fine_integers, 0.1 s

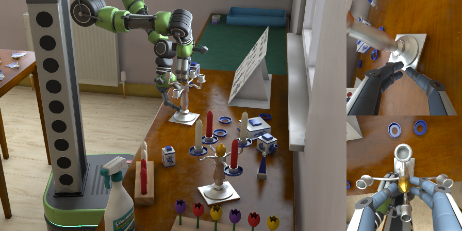R 402 -276 903, 0 -1 -100, -31 -95 1, 25, tips 0 -22 145, 12 20 146, -12 20 146. L 389 -222 756, 47 -54 -70, -78 13 -62, 4, tips 0 11 146, 12 -10 146, -12 -10 146. Base. Camera 291 -1853 1578, 4 88 -47, 100 -5 0
40240,-27575,90287,30970,-4866,-10,2521,0,-2238,14474,1151,2006,14639,-1152,1981,14618,38905,-22162,75552,-16492,22995,-11831,389,0,1116,14553,1152,-983,14641,-1151,-983,14647,0,0,0

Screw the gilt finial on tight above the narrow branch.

40344,-27633,90333,31408,-979,-92,2399,0,-2229,14575,1152,1856,14636,-1151,1835,14614,38714,-21882,74904,-16529,23051,-11670,2185,0,2814,15009,1151,-1017,14654,-1151,-1025,14717,-10,-21,1
